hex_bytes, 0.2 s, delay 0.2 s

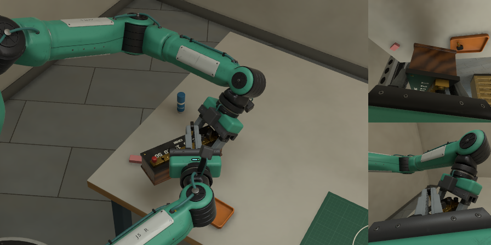R 40 910 850, -5 1 100, 100 1 5, 7. L 61 1014 894, -53 79 -32, 52 1 -85, 70. Camera 1942, 2 72 70, 100 -2 0

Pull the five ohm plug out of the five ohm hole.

800800800800800800FFF8107F87FA7EE8057EB74B
